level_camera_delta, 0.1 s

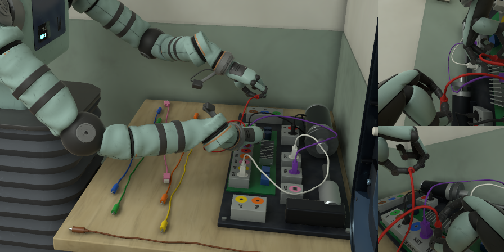R 155 578 1230, 0 64 77, 99 -12 10, 2, tips 14 27 90, 18 47 92, 5 38 52. L 190 486 1302, 58 78 23, -66 28 70, 3, tips 15 -27 91, 15 -47 93, 6 -38 52. Base. Camera 1484, 0 40 92, 100 -1 0

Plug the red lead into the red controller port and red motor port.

R500504500500500500498t501509496i500491495m500500500 L500500500500500500497t503480488i504518487m500500500 B500500500
